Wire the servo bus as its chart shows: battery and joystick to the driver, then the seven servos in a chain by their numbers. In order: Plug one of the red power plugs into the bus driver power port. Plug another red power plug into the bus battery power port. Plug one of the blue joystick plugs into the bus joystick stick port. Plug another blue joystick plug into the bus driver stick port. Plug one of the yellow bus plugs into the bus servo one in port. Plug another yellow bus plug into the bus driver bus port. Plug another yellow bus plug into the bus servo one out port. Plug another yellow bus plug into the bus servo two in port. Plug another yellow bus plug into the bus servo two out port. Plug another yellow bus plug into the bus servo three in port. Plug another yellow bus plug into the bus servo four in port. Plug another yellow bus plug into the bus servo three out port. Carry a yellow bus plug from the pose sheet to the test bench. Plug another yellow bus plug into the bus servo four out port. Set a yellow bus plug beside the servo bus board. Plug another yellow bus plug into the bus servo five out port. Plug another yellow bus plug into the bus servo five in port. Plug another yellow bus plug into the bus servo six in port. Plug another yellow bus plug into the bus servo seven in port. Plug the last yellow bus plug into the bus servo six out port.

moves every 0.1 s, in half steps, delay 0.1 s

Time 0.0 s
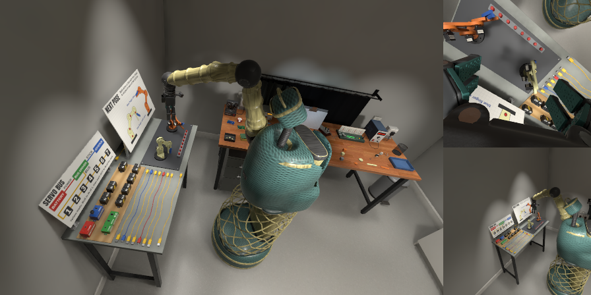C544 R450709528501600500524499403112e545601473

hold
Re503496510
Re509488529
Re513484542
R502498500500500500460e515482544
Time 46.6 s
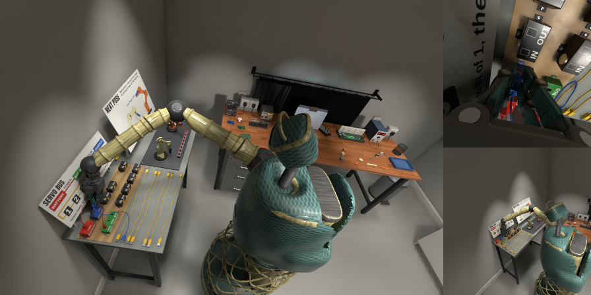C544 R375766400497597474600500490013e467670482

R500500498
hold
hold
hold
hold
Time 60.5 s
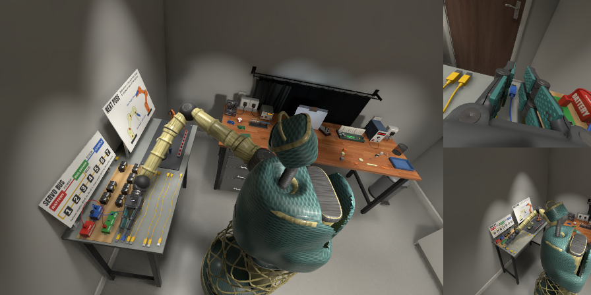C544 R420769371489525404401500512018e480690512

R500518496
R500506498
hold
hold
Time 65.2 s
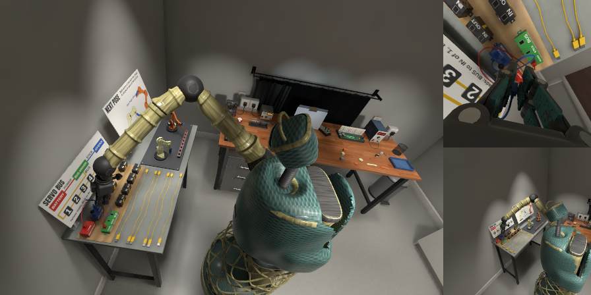C544 R393739386479596485560501420013e484621460

R502518500500430500500e472576573
R502534498498428500500
R500554498498432500500
R500572498500440500500
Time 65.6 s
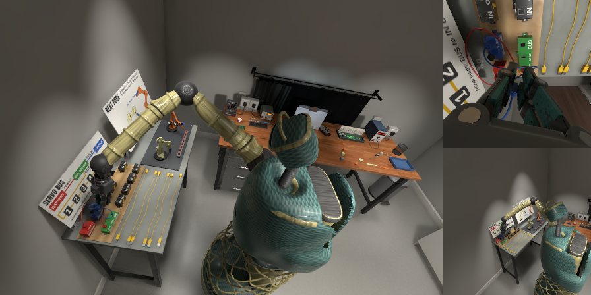C544 R394744386490597476592500462013e478637476

R502580498500454500500
R502578496500472500500
R502564500500488500500e482546502
R502544500500496500500
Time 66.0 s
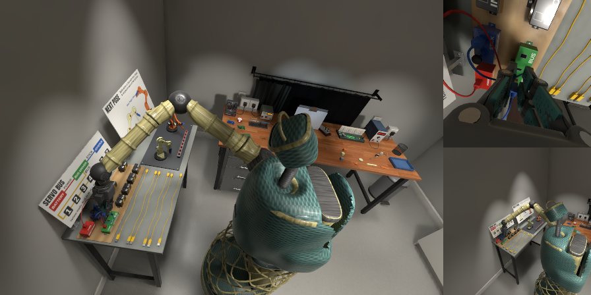C544 R394760386498597474600500490013e471652478

R502522500
R500506498
hold
hold
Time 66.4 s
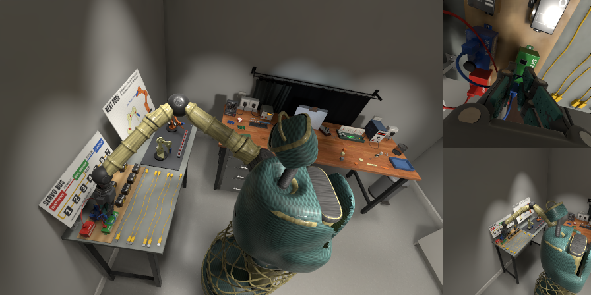C544 R394765386498597474600500491013e470657478

hold
R502502500
R504506498
R504510498
R504510498
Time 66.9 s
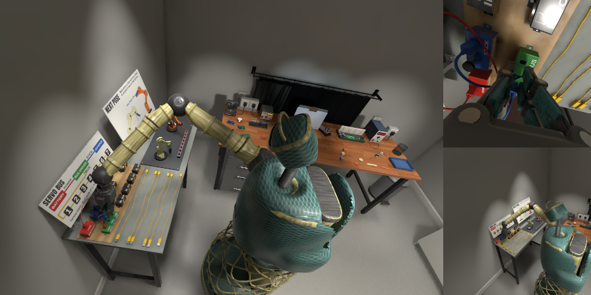C544 R394765386498597474600500491013e470657478

R506510501
R506510501
R504510498
R502508498
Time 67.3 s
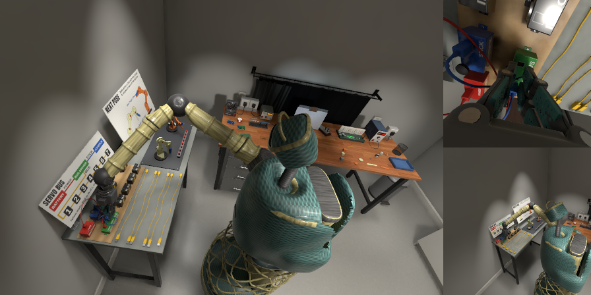C544 R395768386498597474600500491013e469657478

R500506500
R500506500
R500506500
R500506498
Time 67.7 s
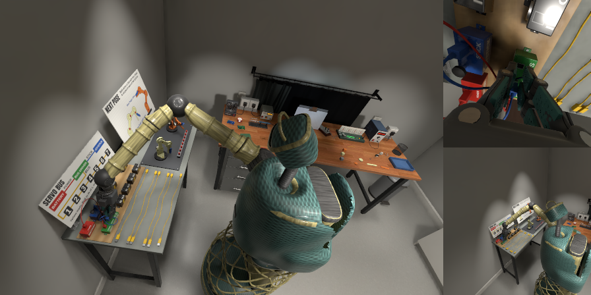C544 R395769386498597474600500491013e469658478

R500506498
R500508498
R500510498
R500500500500500500500
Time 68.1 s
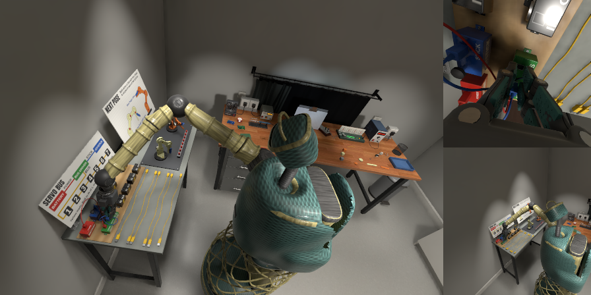C544 R395770386498597474600500491013e469658478

R500500498
hold
hold
hold
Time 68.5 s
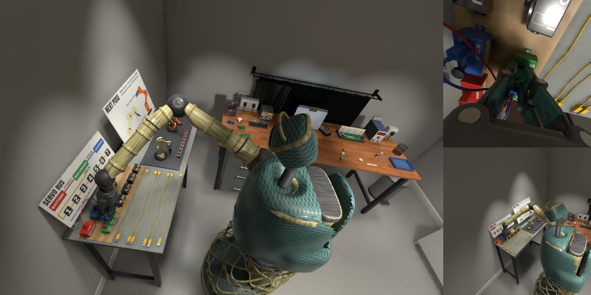C544 R395770386497597474600500491013e469658478

hold
hold
R500498498
R500496498
R500496498
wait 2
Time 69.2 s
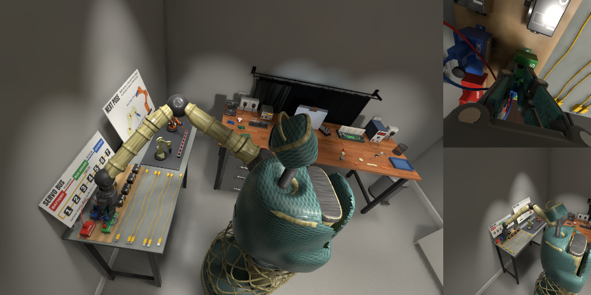C544 R395769386498597474600500491013e469658478

hold
hold
R502500498
hold
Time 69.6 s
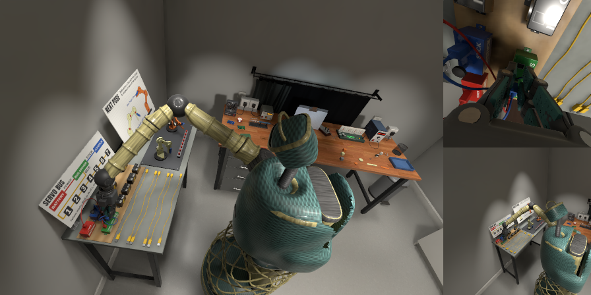C544 R395769386498597474600500491013e469658478

hold
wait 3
R500502498
R500504498
R500500498
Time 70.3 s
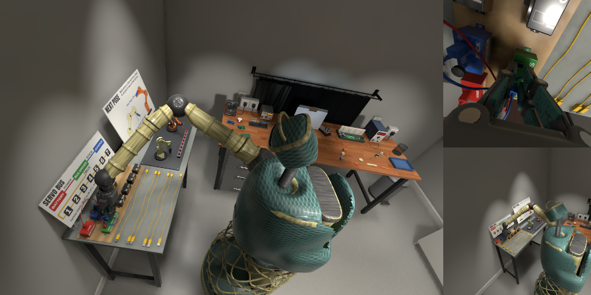C544 R395769386498597474600500491013e469658478

hold
hold
hold
hold
hold
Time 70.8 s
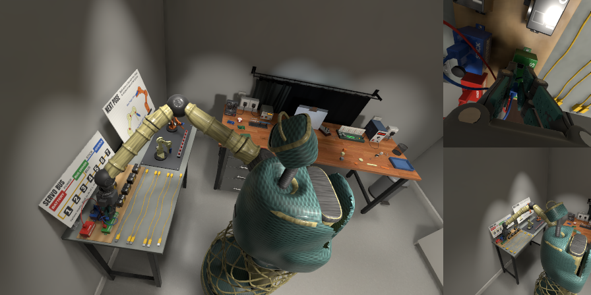C544 R395769386498597474600500491013e469658478

hold
R500502500
R500506500
R500510498
hold
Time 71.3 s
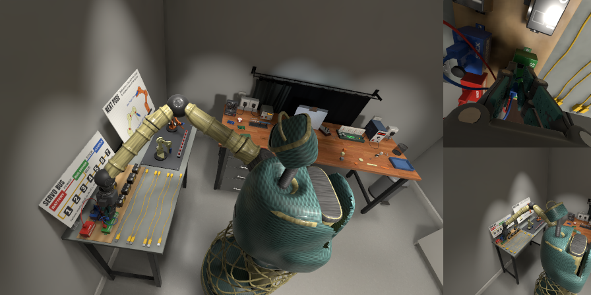C544 R395770386497596474600500491013e469658478

hold
R502508498
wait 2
R500508498502500498500
R500510498
R500512500
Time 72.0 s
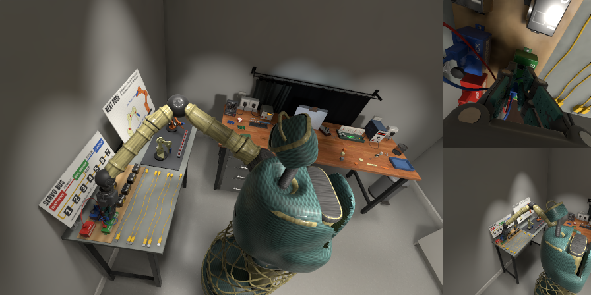C544 R395770386497596474600500491013e469658478

R500516500
R500518500
R500522498
R500524498
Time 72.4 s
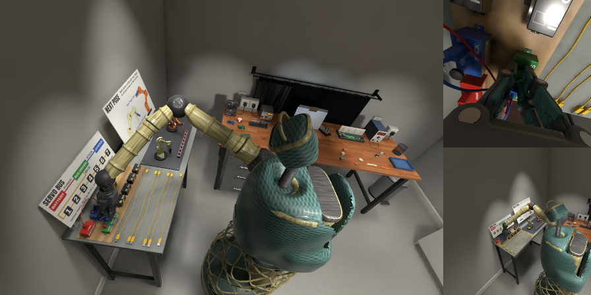C544 R395771386497596473600500491013e469659478

R500524498
R500528500
R498502500500500500500
hold
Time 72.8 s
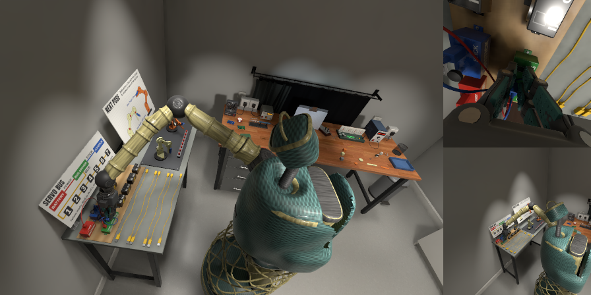C544 R395772386497597474600500490013e468659477

hold
hold
hold
hold
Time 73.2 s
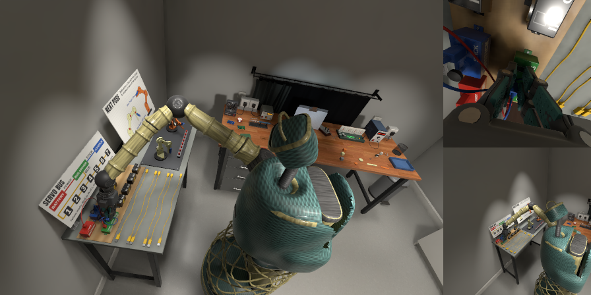C544 R395772386497597474600500491013e468658477

R500504498
hold
hold
R500500500
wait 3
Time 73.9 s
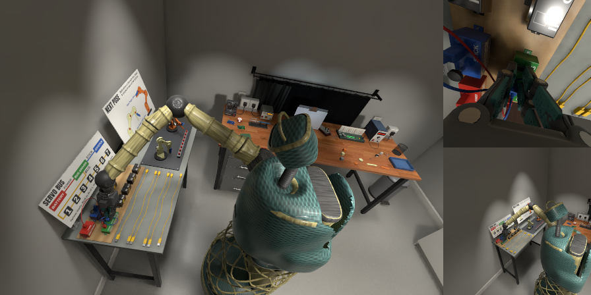C544 R395772386497597474600500491013e469658477

R500500500500500500510
R500500500500500500508
hold
hold
R500494500
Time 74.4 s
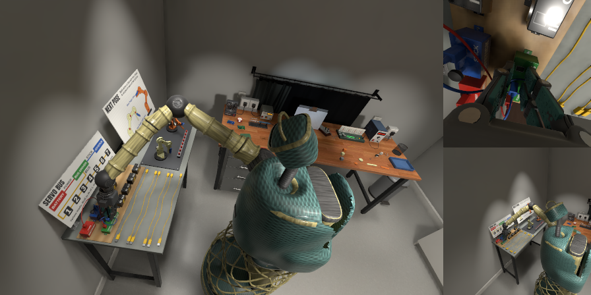C544 R395771386497597474600500491021e469658477

R502474502
R503440508502500498500
R506398519508500499500e529442511
R512380538520500498500
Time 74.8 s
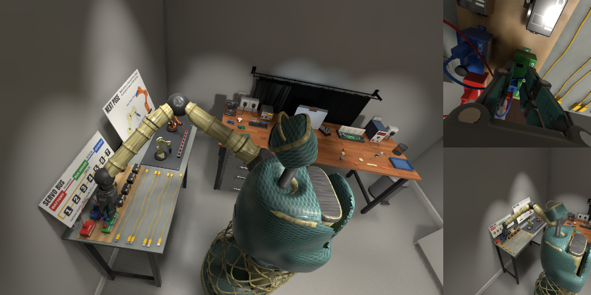C544 R395766387498597475600500491021e470655478

R523402565539498496500
R532438588557498494500
R539472605571498492500e523418420
R541490615580500491500e513434405
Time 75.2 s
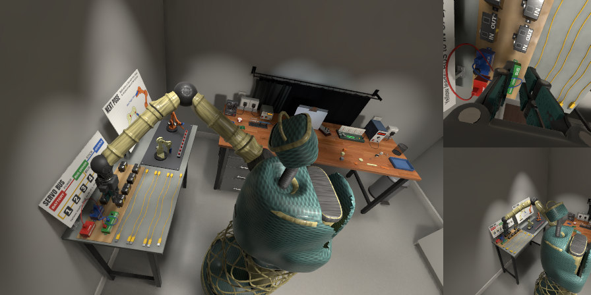C544 R400746400499600500600501491021e478636473

R543498620582500491500e506448394
R543500620581498493500e501462387
R543510616581498493500e491486382
R543528616583498493506e475514378
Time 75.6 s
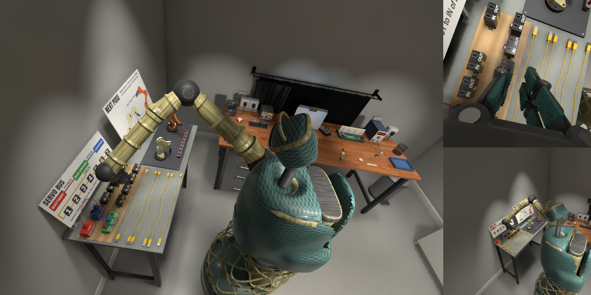C544 R408745425504585553600500492021e481624454

R542550613581498493500e457548378
R537566603573498494500e446576389
R529576582559498495500e445592413
R522578559541500497500e452592444
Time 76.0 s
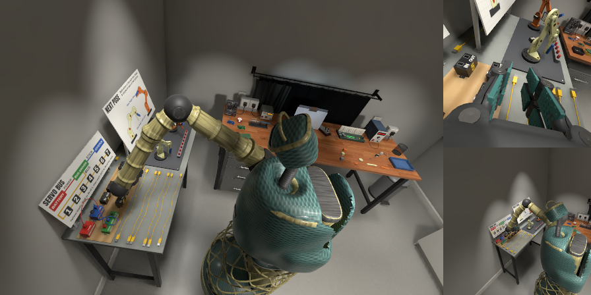C544 R417755449506543590600500493027e474632431

R512578536520500498500e461582471
R504568517e471562489
R503548506502498500500e480544496
R504528504
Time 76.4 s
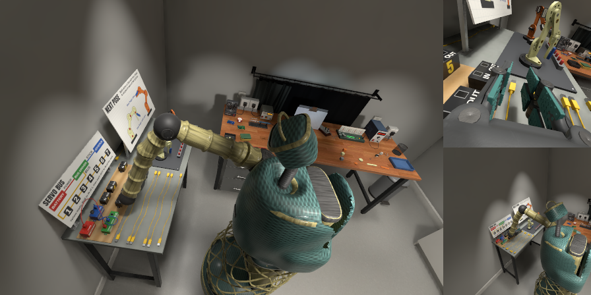C544 R419771458507526596600500493027e465649424

R502514502
hold
hold
hold
